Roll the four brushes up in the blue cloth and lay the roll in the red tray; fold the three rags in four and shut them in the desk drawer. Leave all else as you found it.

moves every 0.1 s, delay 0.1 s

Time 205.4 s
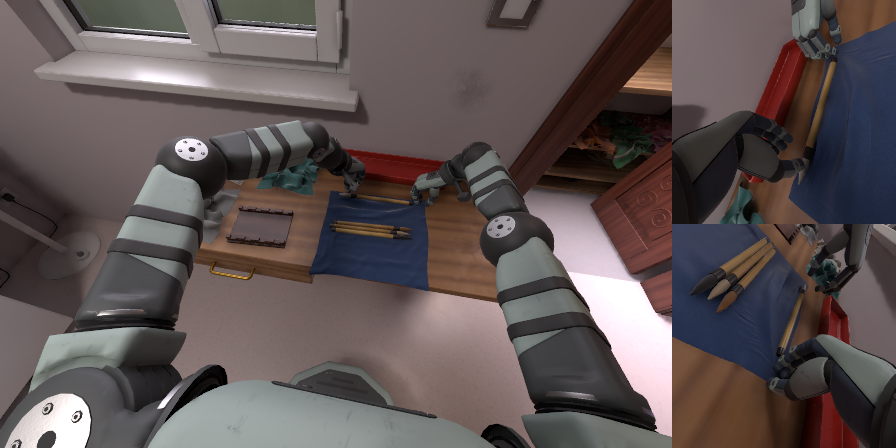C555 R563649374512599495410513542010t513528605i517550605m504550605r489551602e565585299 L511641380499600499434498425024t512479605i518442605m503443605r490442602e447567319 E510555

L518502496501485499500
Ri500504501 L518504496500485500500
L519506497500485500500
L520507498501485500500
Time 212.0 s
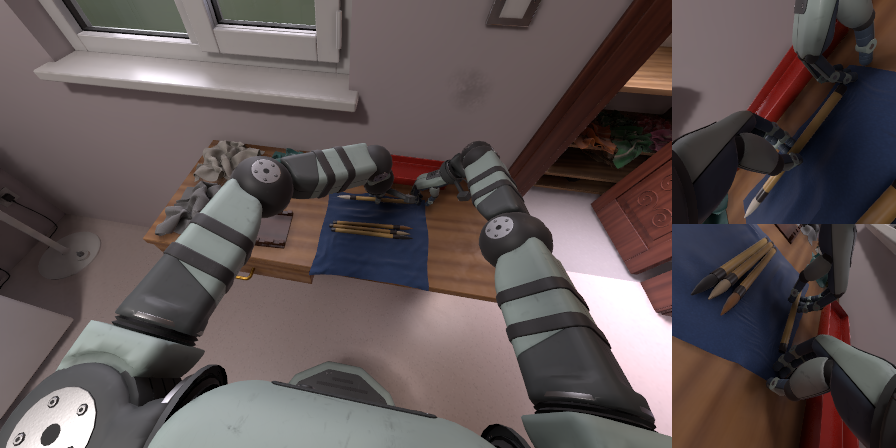C556 R563649374513599494410514542010t513528605i518550605m504550605r489551602e564585299 L529647374500600501478501402010t514473605i518449606m504451606r490454602e470573315 E510555

L498499491i500500499
L497499491t500498499
L498499492500501499500
Lt500498499i500501500
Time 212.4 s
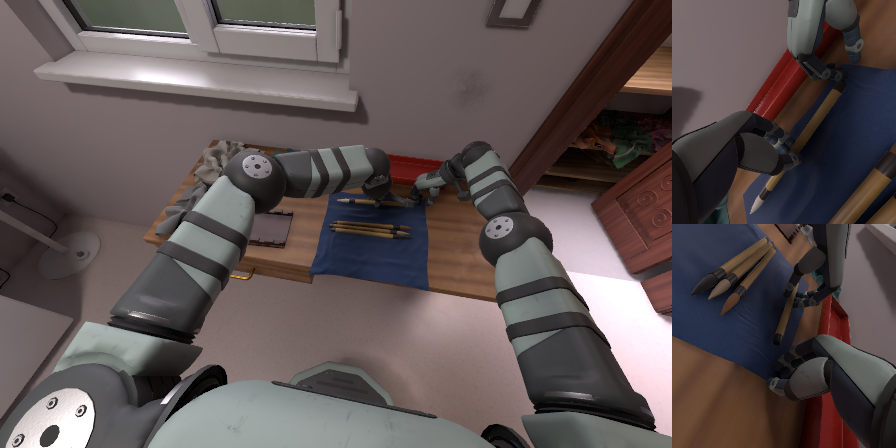C556 R563649374513599494410514542010t513528605i518550605m504550605r489551602e564585299 L528647371500600500476500403010t514473605i518449605m504451606r490454602e467571316 E510555

Lm499501500
hold
hold
Ri499501501 Lm500501499
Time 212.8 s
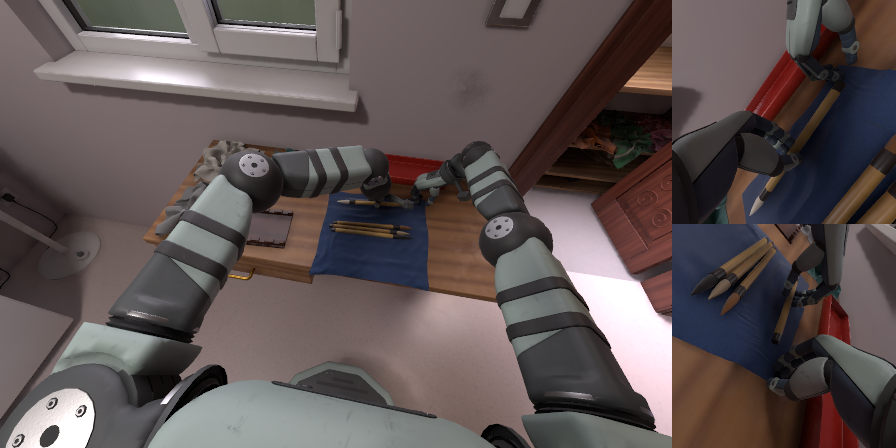C556 R563649374513599494410514542010t513528605i518550605m504550605r489551602e564585299 L528647370501600500475501403009t514472605i518449606m503451606r490454602e466571316 E510555

L498500496t500497500
L497500491500501500500
Ri500501500 L497500488i500502499
L497500487500501501500
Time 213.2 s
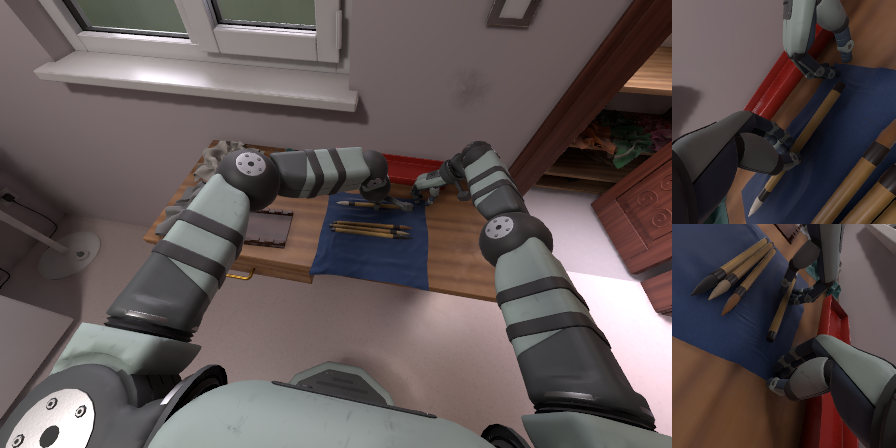C556 R563649374513599494410514542010t513528605i517550606m504550605r489551602e564585299 L528647368501600500475500403009t514472605i518449606m503451605r490454602e465571316 E510555

L497500487500502501500t500497499
L496500488i499502500
Ri501501500 L497501489500501500500m501501500
Ri501501500 L498501490500502500500
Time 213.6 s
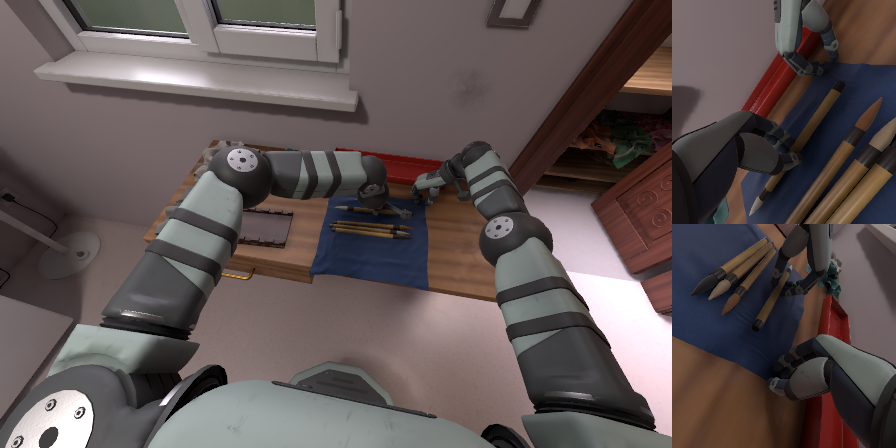C556 R563649374513599494410514542010t513528605i517550605m504550605r489551602e564585299 L527647363500600500473500404009t514472605i518450606m503451605r490454602e463570317 E510555

L498501492
L498503493500501500500
L498504493i500502499
Ri500501500 L498504493500501500500
